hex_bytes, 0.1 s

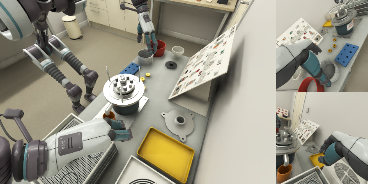R -62 360 135, 36 87 32, 89 -43 16, 15, tips 21 40 153, 30 76 154, 6 75 154. L 45 415 697, 0 100 -1, -49 1 87, 119, tips 21 14 152, 29 -130 153, 6 -130 155. Base. Camera 540, 0 77 63, 100 -1 0

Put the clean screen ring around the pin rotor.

800800800800800800E028008008008008008008008008007F780E804800800800000800800800800800800800800800800800800
